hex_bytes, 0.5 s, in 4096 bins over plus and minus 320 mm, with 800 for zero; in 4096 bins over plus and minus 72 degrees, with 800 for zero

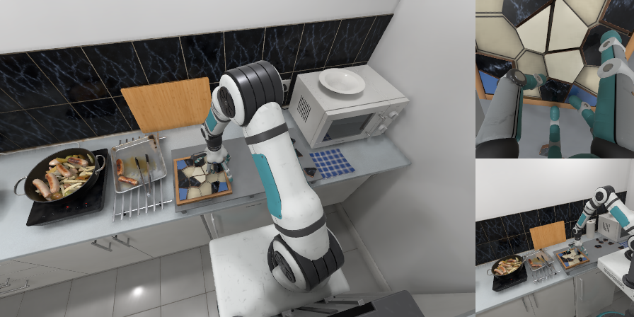R -98 799 533, 0 100 0, 52 0 85, 55, tips 0 -36 147, 101 -33 139, 20 28 146, -21 29 147, -99 -32 140. Base. Camera 898, 0 81 59, 100 0 0

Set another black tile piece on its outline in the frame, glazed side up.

7B685A77E7FF7FD7137328007E57FE81F7F67E580E8148017F38157FE7DD7F57EA800800800
